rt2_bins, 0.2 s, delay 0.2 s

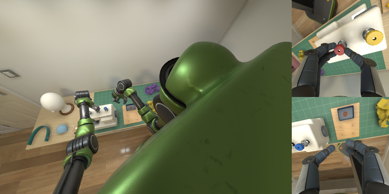R 496 -241 1092, 0 0 -100, -70 -72 0, 27, tips 0 -22 145, 12 22 147, -12 22 146. L 645 -63 1040, -23 -8 -97, 93 29 -24, 17, tips 0 18 145, 12 -18 146, -12 -15 146. Base. Camera 79 -56 1832, 33 -41 -85, -78 -62 0

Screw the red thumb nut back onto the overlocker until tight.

0 128 128 128 128 128 128 200 128 128 128 128 128 128 128 128 128 129 128 128 128 128 102 251 128 128 128 128 128 128 128 128 128 128 128 128
